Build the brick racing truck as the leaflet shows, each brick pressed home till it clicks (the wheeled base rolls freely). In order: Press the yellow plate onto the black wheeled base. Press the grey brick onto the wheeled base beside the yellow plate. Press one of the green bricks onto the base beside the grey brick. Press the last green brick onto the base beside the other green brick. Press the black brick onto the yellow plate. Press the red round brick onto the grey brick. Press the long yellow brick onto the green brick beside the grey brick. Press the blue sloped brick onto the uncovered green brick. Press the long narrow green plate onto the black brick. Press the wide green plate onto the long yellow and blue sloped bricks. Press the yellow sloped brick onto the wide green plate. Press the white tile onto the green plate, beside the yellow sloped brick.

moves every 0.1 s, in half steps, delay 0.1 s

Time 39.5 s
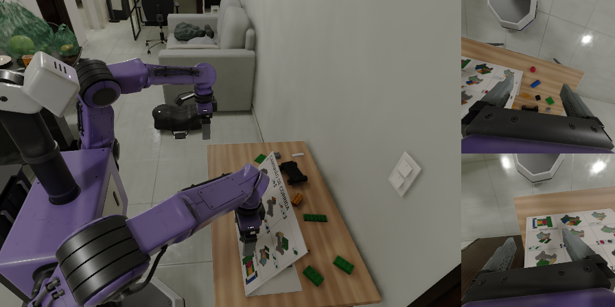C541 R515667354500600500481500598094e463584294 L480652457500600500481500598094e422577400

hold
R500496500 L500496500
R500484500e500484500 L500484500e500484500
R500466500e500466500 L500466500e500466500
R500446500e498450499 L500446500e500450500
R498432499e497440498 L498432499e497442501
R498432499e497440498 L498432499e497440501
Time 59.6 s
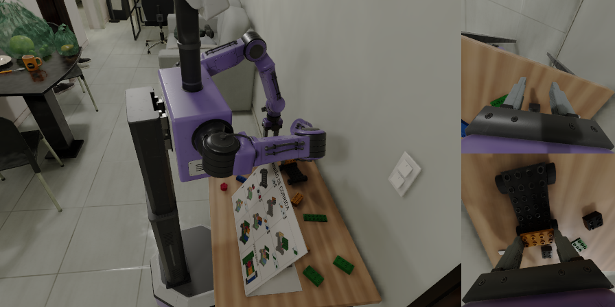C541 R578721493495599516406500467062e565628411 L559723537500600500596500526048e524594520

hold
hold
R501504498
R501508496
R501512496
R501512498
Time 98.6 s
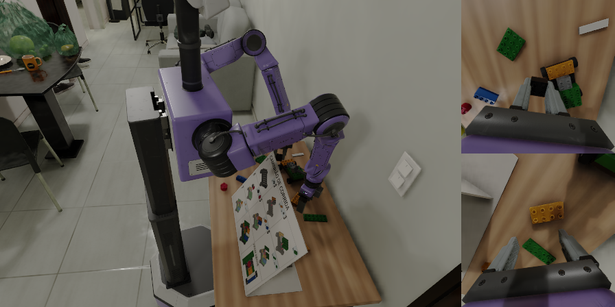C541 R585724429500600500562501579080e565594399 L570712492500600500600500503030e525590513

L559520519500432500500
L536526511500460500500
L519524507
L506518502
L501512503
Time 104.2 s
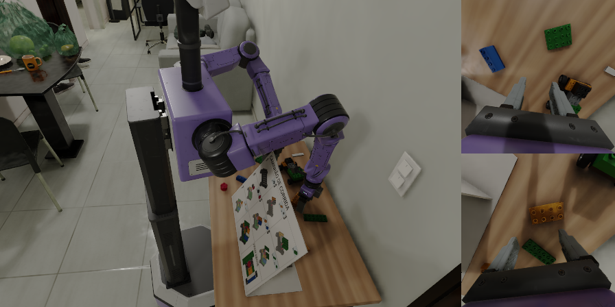C541 R585725429499600500562500579080e565594398 L547712479497600506586499551048e521608537

L364510440506476506500e524486445
R500500500 L364514440506476506500e528494436
L364516440506474506500e529502425
L365520438506474506500e530510422
L368524442506476506500e529520415
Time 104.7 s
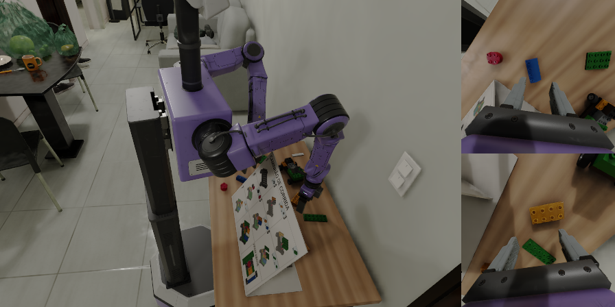C541 R585725429499600500562500579080e565594398 L519715466492599510575499566048e527607525

L376534444506478506500e526536410
L394540453504480506500e520546420
L423546466
L454542479501490503500
L480532491e504536489
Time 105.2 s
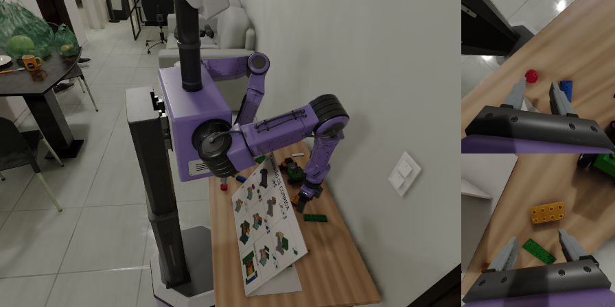C541 R585725429499600500562500579080e565594398 L501721458488599512567499574048e531614511

L491520497e501530503
hold
hold
L500502500
hold
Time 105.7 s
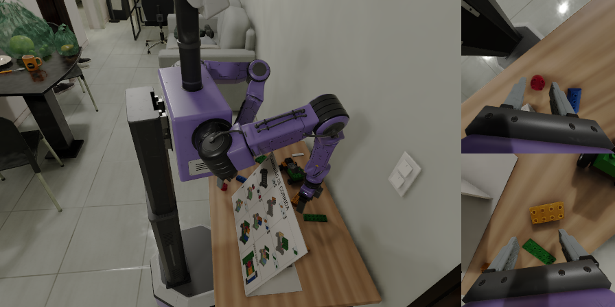C541 R585725429499600500562500579080e565594398 L499725457487599512566500575048e531618511

hold
L502516501500502500500
L503528499
L503538499500504500500
L501536498
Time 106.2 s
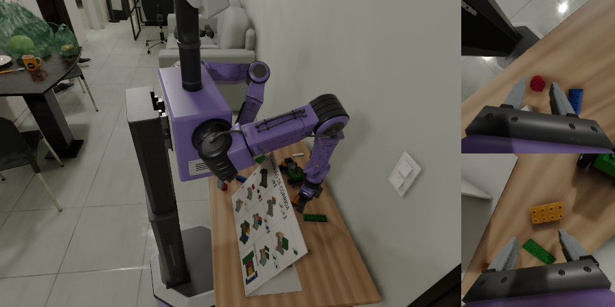C541 R585725429499600500562500579080e565594398 L500729457488599512567500574048e531620510

L500526500
hold
hold
hold
hold
L500500500500500500470
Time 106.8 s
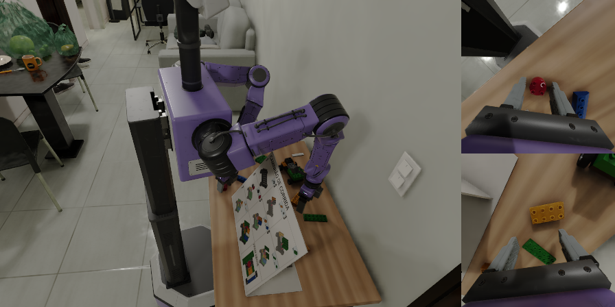C541 R585725429499600500562500579080e565594398 L500731457488599512567500574048e531622509

hold
hold
hold
L500488500
L502466501e500478513
Re499500502 L512438509500502500500e498454529
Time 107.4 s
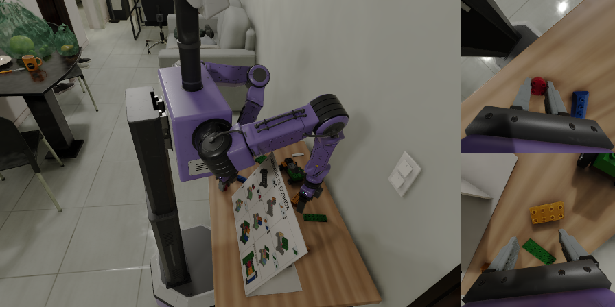C541 R585725429499600500562500579080e565594398 L500729457488599512567500574029e531621509

L532416522500506500500e492432546
L557410538500510500500e484422567
L583418551500516500500e476428583
L605432562500520500500e470442589
L620448567500522500500e468458582
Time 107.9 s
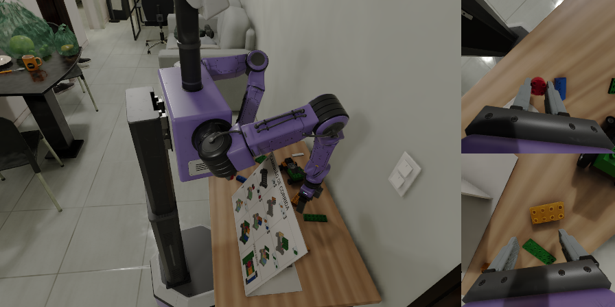C541 R585725429499600500562500579080e565594399 L510715463489599512572500569029e528609522

L629460566500522500500e470472572
L633470563500524500500e474486561
L636476558500524500500e479498546
L638482554500524500500e487508531
L642486549501524498500e493514519
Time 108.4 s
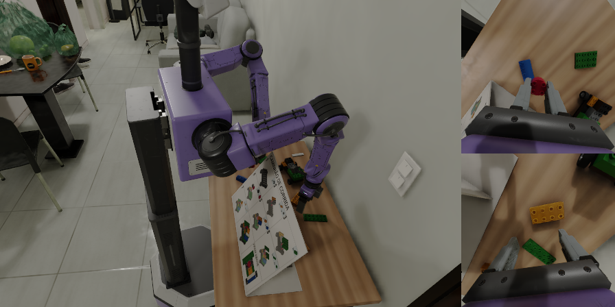C541 R585725429499600500562500579080e565594399 L538708476490599514583501556029e523606533

L643490545501524498500e499520508
L643492539501526498500e506526496
L645496533501526498500e513532481
L645502527500524500500e520544467
L643508522501524498500e525550456
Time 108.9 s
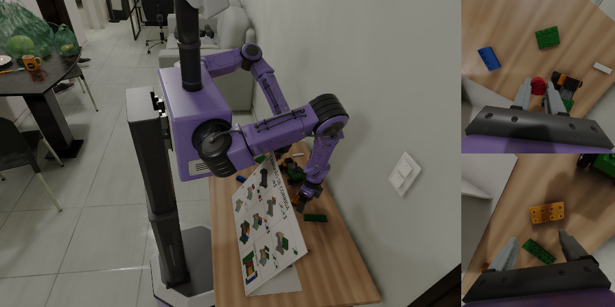C541 R585724429500600500562500579080e565594399 L566707483492599515591501542029e524611533

L624520515501520498500e523556455
L592534510501516498500
L557540506
L530536500
L513526498
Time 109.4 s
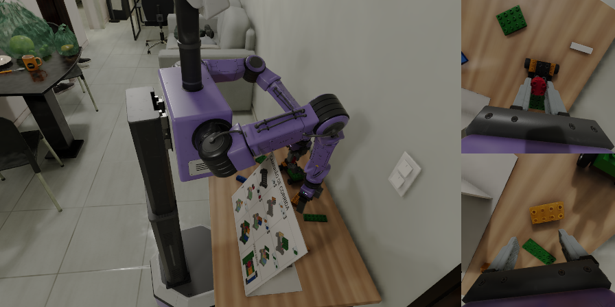C541 R585725429499600500562500579080e565594399 L581713485494598516594501534029e527621525

L505516498
L501510498
hold
hold
hold
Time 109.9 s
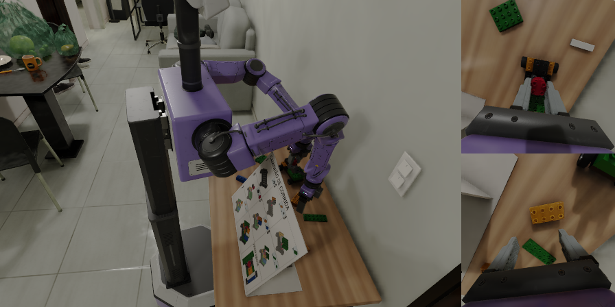C541 R585725429499600500562500579080e565594399 L581715485494599516594500534029e528622524

hold
L499504502500502500500
L497506501
L497510503
L499512502500502500500
L499512502
L499512502
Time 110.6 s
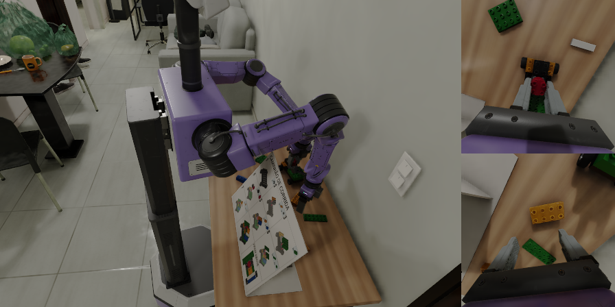C541 R585725429499600500562500579080e565594399 L581716485494599516594500533029e528623524

L499512502
L497514501
L499518502
L499524502
L499526502
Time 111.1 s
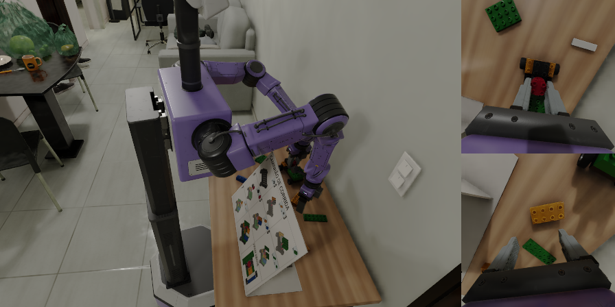C541 R585724429500600500562500579080e565594399 L581718485495599516595500532029e528624523

hold
L499512502
L499504504
L497502503
hold
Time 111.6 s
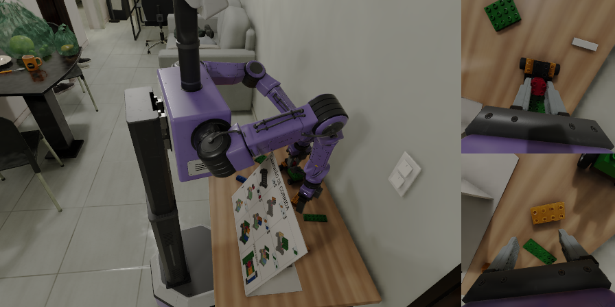C541 R585725429500600500562500579080e565594399 L581718485495598517595500532029e528624523

L497500501
hold
hold
hold
L500500500500500500513
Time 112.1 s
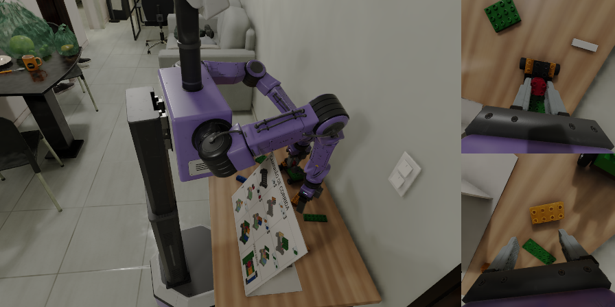C541 R585725429499600500562500579080e565594399 L581718485495598516595500532029e528623524

hold
hold
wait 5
L498496499
L496480499500496500500
L491462497500490500500e497480514
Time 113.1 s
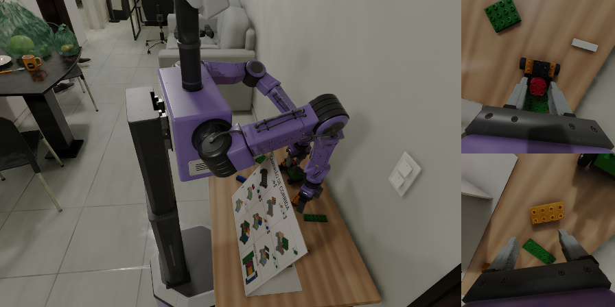C541 R585725429499600500562500579080e565594399 L581718485495598516595500532042e528623524

L470450494500468500500
L447448487500444500500
L423460483500420500500
L408472477500404500538e489448526
L400486477499394502500
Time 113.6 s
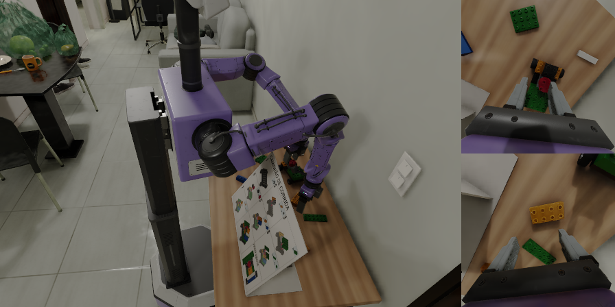C541 R585725429499600500562500579080e565594399 L573710483491599514581499558042e526614528

L396496475499390502500
L396502475499390502500e486458521
R499498502 L397508473499390502500e484458520
R497490509 L399510474499388502500e486460516
R492482523 L399512474499388502500e485458512
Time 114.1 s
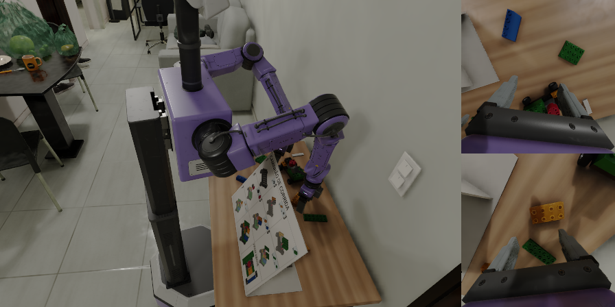C541 R585724429499600500562500579080e565594399 L554709478484599504524500597080e523605532

R483480547 L399516474499388502500e488458504
R478486566 L399520474499390502500e491458495
R478500566 L401524475499390502500e495458483
R483512551 L403528475499392502500e502456465
R489518530 L409538476500396500500e510460442
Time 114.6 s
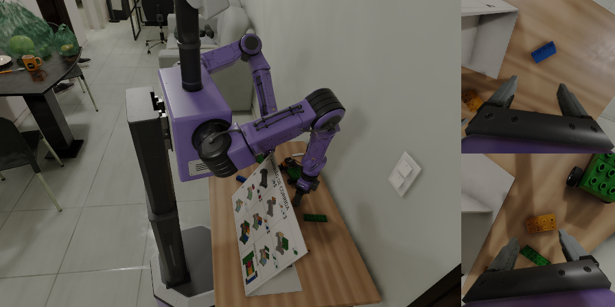C541 R582722438500600500562500579080e563593405 L535713473486599492453500588080e522597530

R495516513 L417548476500404500500
R499510504501500498500 L437554481499428502500
R500504500 L459552489497456501500
L480540497497478501500
L491526501
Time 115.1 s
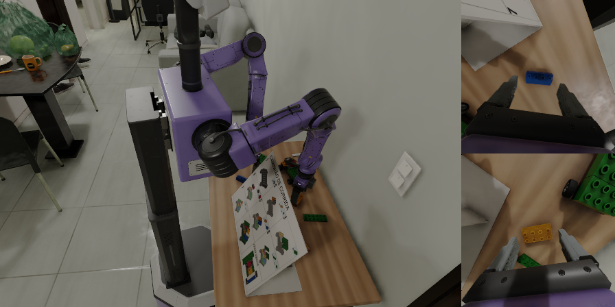C541 R581725441500600500562500579080e563594408 L522723470491599486415500553080e526595517

hold
L498506499
hold
hold
hold
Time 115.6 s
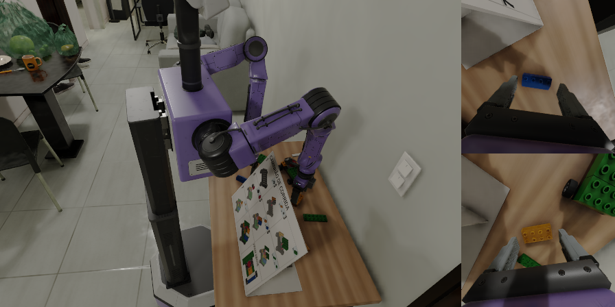C541 R581725441500600500562500579080e563594408 L521725470491599485414500552080e526596516

R498516499
R496530499
R495540496
R496538499
R498526499
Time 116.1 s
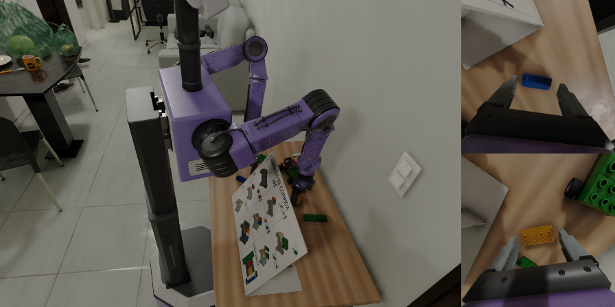C541 R581729440500600500562500579080e563598410 L522725470491599485414500552080e526596516

R498516499500500500470
hold
hold
hold
R500498500
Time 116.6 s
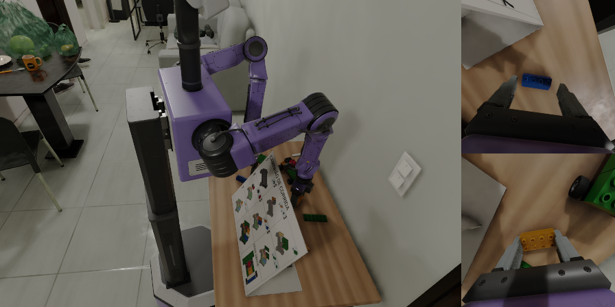C541 R580731440500600500562500579062e564600410 L521725470492599485414500552080e526596516

R500480500
R501456504
R503420516500506500500e489442477
R503398533500514500500
R505394563499528502500
R507408592499540502500
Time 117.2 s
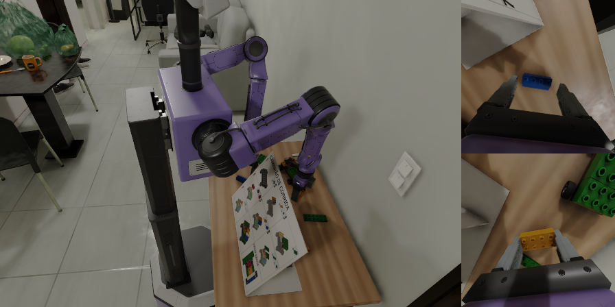C541 R581720443501600500565500576062e561590408 L522725470491599485414500552080e526596516

R508428618499552502500
R510448631500558500500e470502566
R510468638500560500500
R508484631502558501500
R506504606502546501500
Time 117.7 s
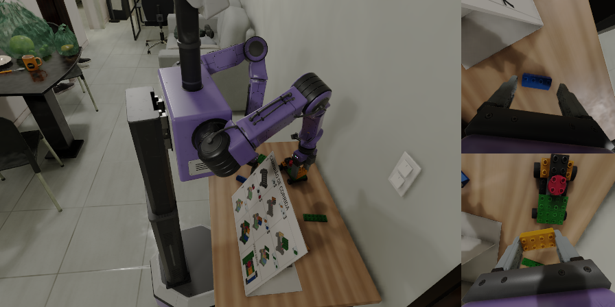C541 R583708465500600499587501550062e555590420 L522725470491599485414500552080e526596516

R504520576503532499500
R503526544501518498500
R501524520
R502518507
hold
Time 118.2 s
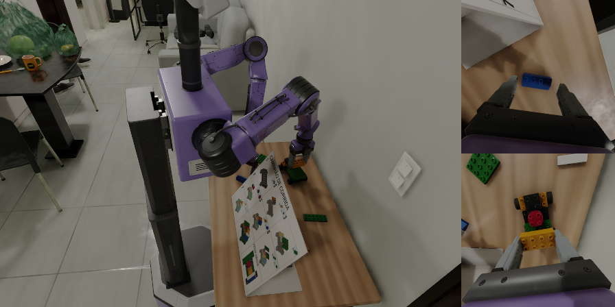C541 R584711477500600500594500533062e553596427 L522725470491599485414500552080e526596516

R500506500
R500504500
hold
hold
hold
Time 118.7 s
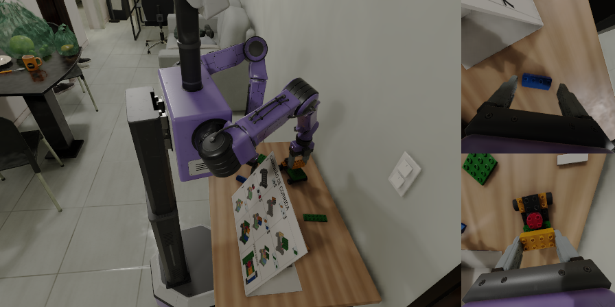C541 R584712477500600500594500533062e553597427 L522725470491599485414500552080e526596516

R499506497
R499514497
R498522499
R499524502
R499522504
R499518504
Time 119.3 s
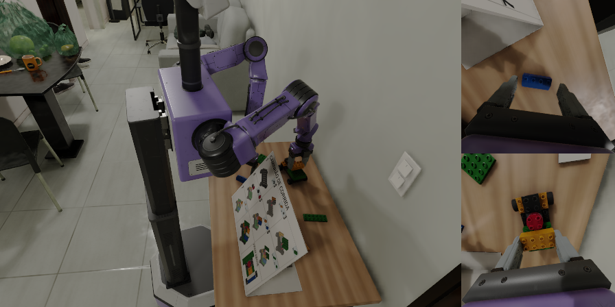C541 R583716477500600500594500533062e554600428 L522725470491599485414500552080e526596516

R498512506
R498510506
R496512505
R497518503
R497530503
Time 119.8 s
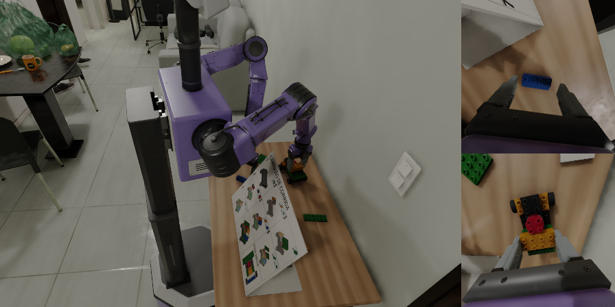C541 R583717478500600500594500533062e554602429 L521725470492599485414500552080e526596516

R498542499
R498546499
R499544497
R506504502500500500500
hold
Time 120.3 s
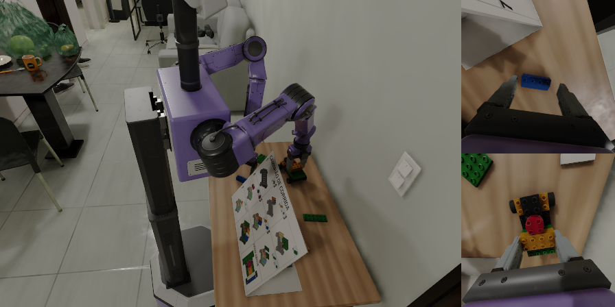C541 R583718479501600500594499533062e553602430 L521725470492599485414500552080e526596516

hold
hold
hold
hold
R504502501
R504500501
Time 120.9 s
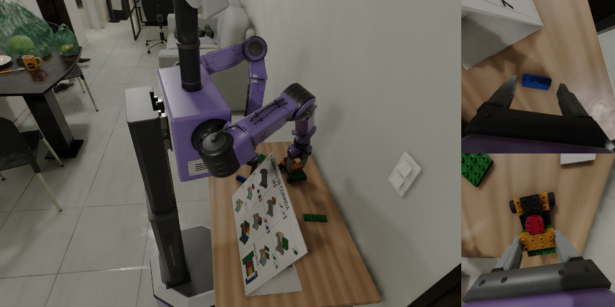C541 R583718479501600500594500533062e553602430 L521725470492599485414500552080e526596516

R502498501
hold
hold
hold
hold
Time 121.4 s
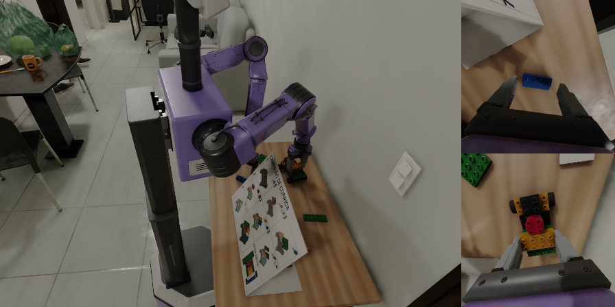C541 R583718479501600500594499533062e553602430 L522725470491599485414500552080e526596516

R500500500500500500512 L502516501
R500500500 L504532499500498500500
L504542499
L504540501
L502528501
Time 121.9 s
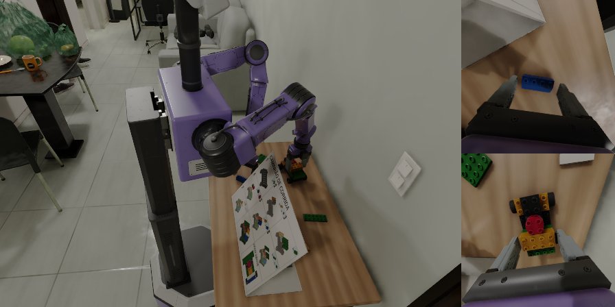C541 R583718479501600500594499533074e553602430 L522730470492599485414500551080e528600514

R499496497 L500516500500500500470
R499482496500496500500
R502468490500488500500
R506460472500464500500
R511460453500440500500
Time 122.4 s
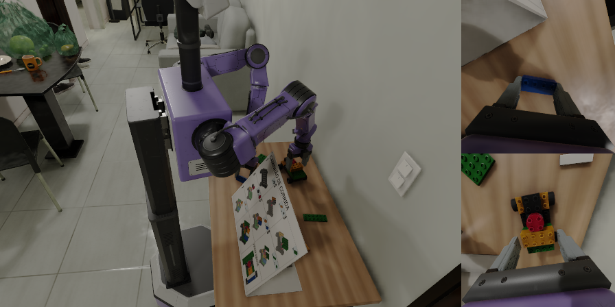C541 R584715478501600500592499538074e553599428 L522732470491599485414500551063e528601514

R512468436500418500500
R516478427499404502520e537472420 L500498500
R515488423499398502500e541484415 L500478500
R517494419499396502500e541492411 L504452499500504500500
R517498419500396500500e536498411 L522418499500520500500e475444544
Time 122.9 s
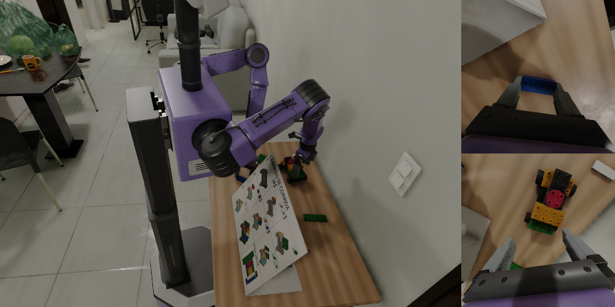C541 R586710464500600500555499584094e560593414 L522729470492599485414500551063e528599514

R515502418500394500500e533502410 L539398499500540500500e466450577
R516504421500394500500e530506411 L561400501500566500500e467478592
R517506419498394499500e526512410 L578414501499588502500e476508583
R518506421498396499500 L593434502499602502500e489532560
R517508419498396499500 L599450502499608502500e500544534
